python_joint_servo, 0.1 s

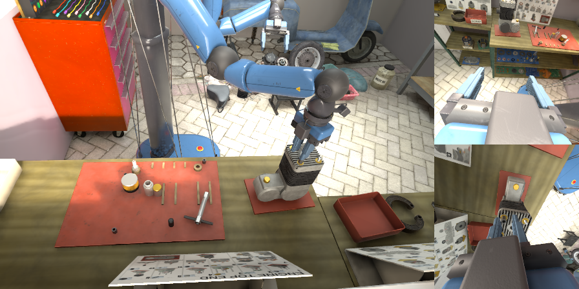R joints 15 46 65 0 -110 108, 656 -371 266, 1 0 -100, -84 55 -1, 25. L joints 30 -6 126 63 -111 -68, 408 190 277, 33 -77 -54, -92 -39 0, 94. Torso joints 775. Base. Camera 612 -946 803, -24 65 -72, 90 43 8
right.servo_j([0.263, 0.796, 1.137, -0.001, -1.926, 1.886])
right.gripper.move(0.025)
left.servo_j([0.522, -0.106, 2.192, 1.100, -1.933, -1.180])
left.gripper.move(0.094)
torso.move(0.775)
base.move(0.000, 0.000, 0.000)

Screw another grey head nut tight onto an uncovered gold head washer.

right.servo_j([0.281, 0.738, 1.245, 0.001, -1.977, 1.569])
